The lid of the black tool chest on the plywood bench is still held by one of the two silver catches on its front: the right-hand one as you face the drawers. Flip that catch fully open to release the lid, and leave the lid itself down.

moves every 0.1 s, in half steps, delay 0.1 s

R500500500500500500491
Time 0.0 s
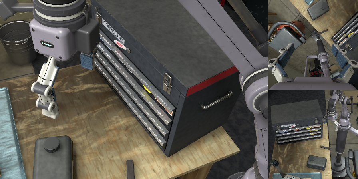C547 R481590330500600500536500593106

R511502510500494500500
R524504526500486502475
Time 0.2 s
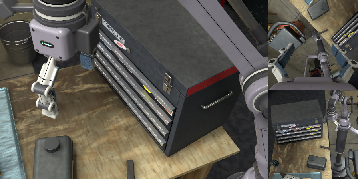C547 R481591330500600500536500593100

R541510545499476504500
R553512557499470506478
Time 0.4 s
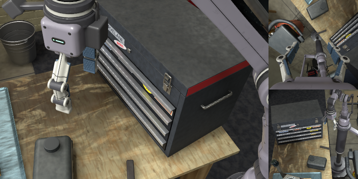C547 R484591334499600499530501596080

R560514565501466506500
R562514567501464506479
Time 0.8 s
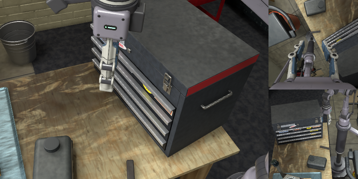C547 R497595348495600498504502600049

R560520565501464504500
R560520565501462504480
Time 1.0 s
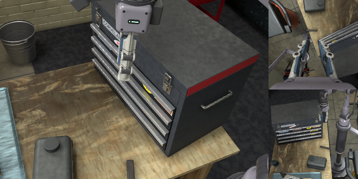C547 R504597355493600497491502600033

R560522565501462504500
R560526565499464504489
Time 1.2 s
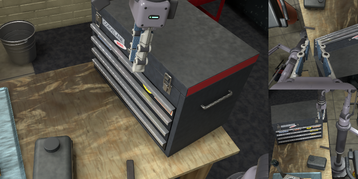C547 R511599362492600496477502597018

R559532562499464504500
R557538560501464504500
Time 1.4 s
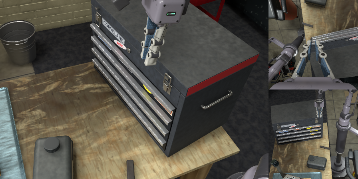C547 R517602369490599494465502593011

R547540548501468504500
R532538529501476504500
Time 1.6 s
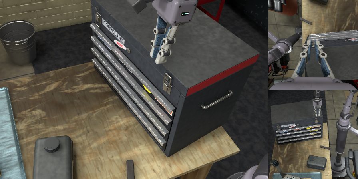C547 R523607375489599493453501588011

R516526515502484502500
R505512505
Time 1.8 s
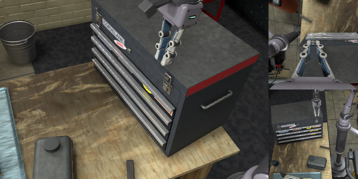C547 R526610377488599492446500584011

hold
R500500500
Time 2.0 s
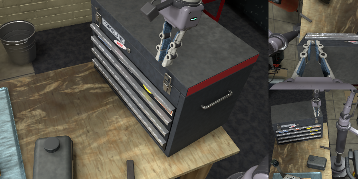C547 R526611378488599492444500583011

hold
R508514503495500505500
R519536507490498515500
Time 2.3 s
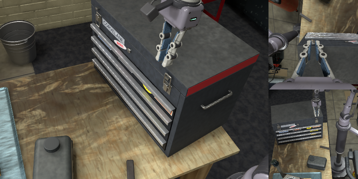C547 R526611378488599492444500583011

R523548510487498520500
R519546509486500522500
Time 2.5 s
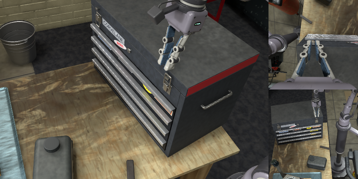C547 R529616379481597487444500583011

R511534506489500516500
R506522503
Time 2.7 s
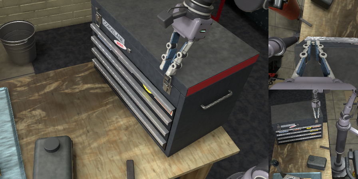C547 R530621380473595482444500583011

R502512502498500502500
hold
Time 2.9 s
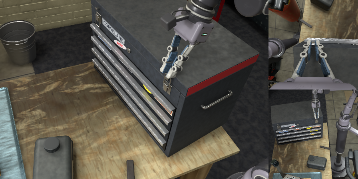C547 R530623380472594481444500583011

hold
hold
R498508500
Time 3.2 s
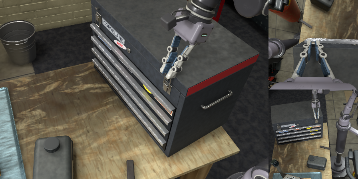C547 R530623380471594480444500583011

R494512497
R487514492502500498500
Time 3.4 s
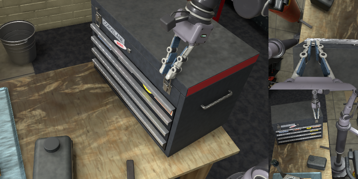C547 R530623380471594480444500583011

R478520484505500495500
R469528479509498485500
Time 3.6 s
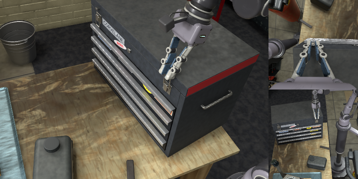C547 R529624379472594481444500583011

R471526481516500476500
R474530484519500473500
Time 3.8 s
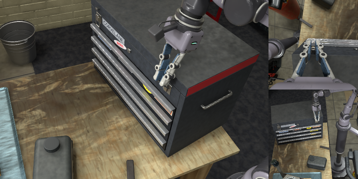C547 R526627377479597485443501582011

R480536487521500471500
R491542494521500469500
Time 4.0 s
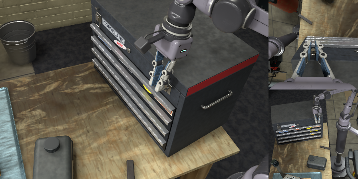C547 R523631375489599492443500582011

R502544502521500471500
R511538508519500473500
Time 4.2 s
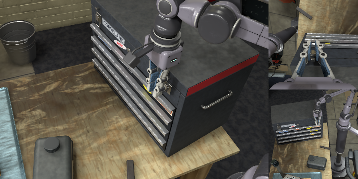C547 R523635375501600501444500583011

R518528513518500475500
R522518516514500478500
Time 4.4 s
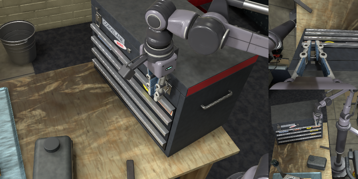C547 R524639376511599508444500583011

R520510513511500484500
R513504508506500491500
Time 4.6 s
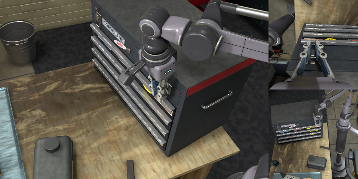C547 R527641377519597513444500583011

hold
hold
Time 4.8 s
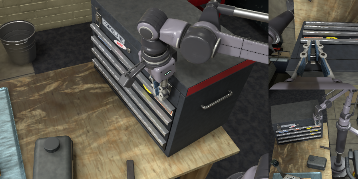C547 R527641378521597514443500582011

R489498492505500493500
R473492481510500485539
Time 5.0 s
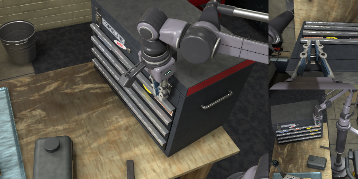C547 R527641378521597515444500583011

R453474468513500482500
R443456462513500480540
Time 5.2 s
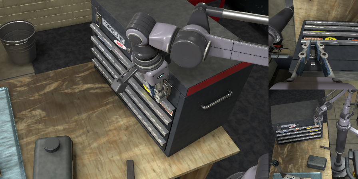C547 R524640375527594519444500583024

R444444460511500482540
R449442463508500487540
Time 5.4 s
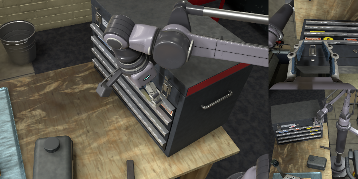C547 R517634371534591524443500582059

R460452473503500492539
R474468484
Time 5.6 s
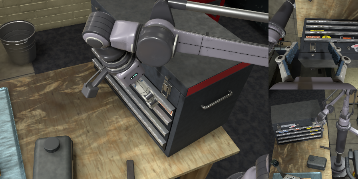C547 R512628367538588527443500582101

R487484492
hold
